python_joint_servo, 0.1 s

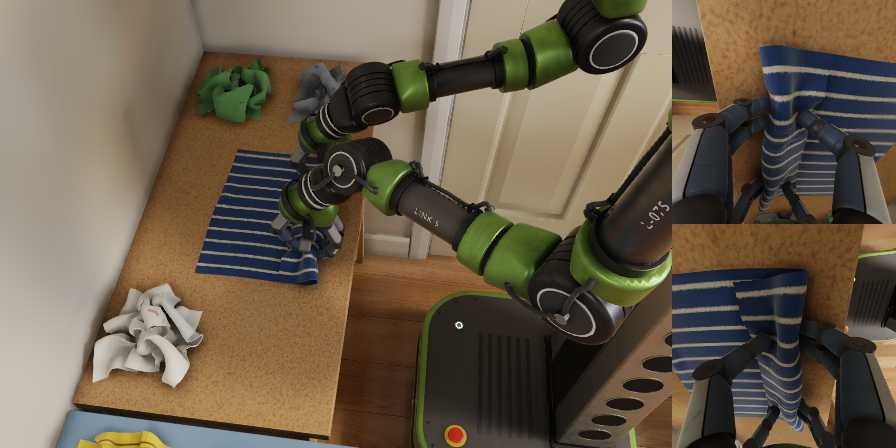R joints -17 -10 95 -17 -44 -155, 457 -130 784, 6 0 -100, -100 0 -6, 30, tips 0 -24 144, 12 24 146, -12 23 146. L joints -35 -2 87 -31 -51 -133, 463 12 785, 6 0 -100, 100 0 6, 29, tips 0 23 144, 12 -22 146, -12 -24 146. Torso joints 705. Base. Camera 310 586 1697, 10 -56 -82, -99 -14 -3
right.servo_j([-0.300, -0.181, 1.662, -0.295, -0.769, -2.706])
right.gripper.move(0.030)
right.move_thumb(0.000, -0.024, 0.144)
right.move_index(0.012, 0.024, 0.146)
right.move_middle(-0.012, 0.023, 0.146)
left.servo_j([-0.613, -0.028, 1.510, -0.534, -0.895, -2.322])
left.gripper.move(0.029)
left.move_thumb(0.000, 0.023, 0.144)
left.move_index(0.012, -0.022, 0.146)
left.move_middle(-0.012, -0.024, 0.146)
torso.move(0.705)
base.move(0.000, 0.000, 0.000)

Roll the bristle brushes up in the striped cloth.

right.servo_j([-0.301, -0.184, 1.655, -0.291, -0.774, -2.707])
right.gripper.move(0.025)
right.move_thumb(0.000, -0.021, 0.144)
right.move_index(0.012, 0.021, 0.146)
right.move_middle(-0.012, 0.021, 0.146)
left.servo_j([-0.615, -0.031, 1.501, -0.527, -0.899, -2.321])
left.gripper.move(0.026)
left.move_thumb(0.000, 0.021, 0.144)
left.move_middle(-0.012, -0.022, 0.146)
torso.move(0.704)
